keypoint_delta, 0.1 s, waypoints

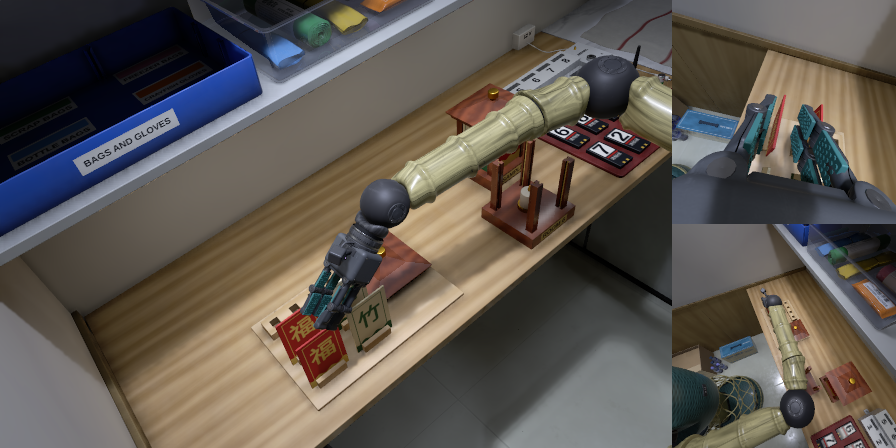R -162 815 578, -59 64 -48, -60 5 80, 32. Camera 1901, -12 71 70, 99 17 0

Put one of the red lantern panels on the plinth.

R495508496500500501500499501
